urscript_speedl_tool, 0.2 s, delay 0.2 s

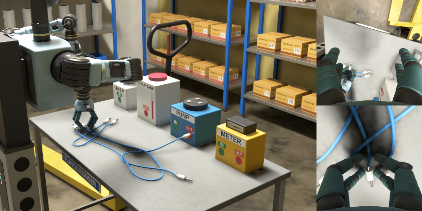R -334 750 1780, 0 100 0, -92 0 -40, 20, tips 19 -19 130, 19 17 130, -19 17 130, -19 -17 130. L -423 541 2034, 0 100 0, 64 0 77, 112, tips 19 66 131, 19 -66 131, -19 -66 131, -19 66 131. Base. Camera 1568, 0 34 94, 100 1 0

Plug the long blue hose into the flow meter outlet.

speedl(in_tool([0.000, 0.000, 0.000, 0.00, 0.00, 0.00]), a=5) # right
rq_move(211) # right
set_thumb([0.000, 0.020, 0.000]) # right
set_index([0.000, -0.027, -0.002]) # right
set_middle([0.000, -0.027, -0.002]) # right
set_ring([0.000, 0.028, -0.002]) # right
speedl(in_tool([0.000, 0.000, 0.000, 0.00, 0.00, 0.00]), a=5) # left
rq_move(0) # left
set_thumb([0.000, 0.000, 0.000]) # left
set_index([0.000, 0.000, 0.000]) # left
set_middle([0.000, 0.000, 0.000]) # left
set_ring([0.000, 0.000, 0.000]) # left
set_base([0.000, 0.000, 0.00])
